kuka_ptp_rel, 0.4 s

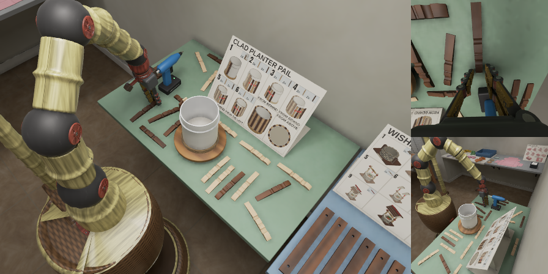R joints -33 7 37 100 -10 29 42, 481 271 26, 15 0 -99, 0 100 0, 30. Torso joints 127. Base. Camera 23 -472 1001, 40 38 -83, 69 -72 0

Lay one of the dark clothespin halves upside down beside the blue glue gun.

PTP_REL {A1 0.04, A2 -0.17, A3 0.14, A4 0.15, A5 0.01, A6 -0.49, A7 0.02}
GRIP(17.4)
